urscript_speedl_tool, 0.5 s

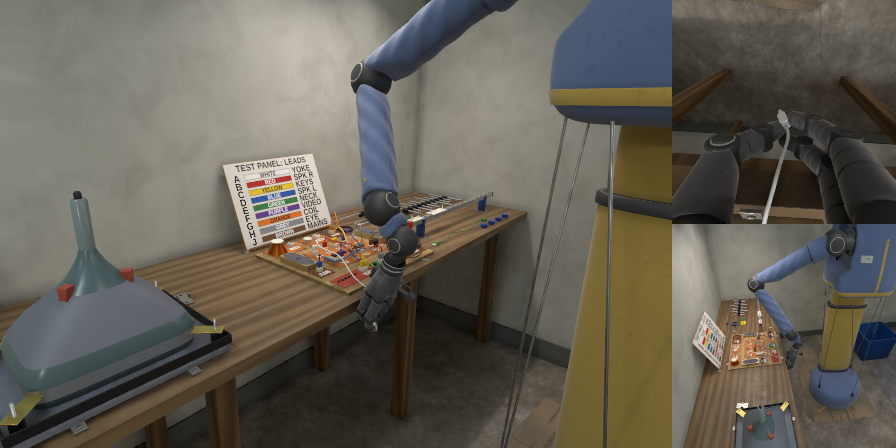R 99 582 1018, -23 94 24, -69 2 -72, 0, tips 0 -11 175, 15 13 178, -15 4 175. Base. Camera 1232, 0 29 96, 100 0 0

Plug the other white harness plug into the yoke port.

speedl(in_tool([0.005, -0.001, -0.033, 0.00, 0.00, 0.00]), a=5)
rq_move(255)
set_thumb([0.000, 0.029, -0.017])
set_index([0.000, -0.025, -0.015])
set_middle([0.000, -0.024, -0.014])
set_base([0.000, 0.000, 0.000])
